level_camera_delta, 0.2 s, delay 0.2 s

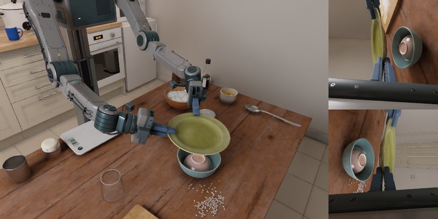R 30 464 575, 95 30 8, 30 -95 2, 4. L 127 463 684, -1 30 -95, 0 95 30, 4. Camera 631, 1 55 84, 100 -2 0

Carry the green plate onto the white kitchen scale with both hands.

R443509569498525499496 L464508546500524499496
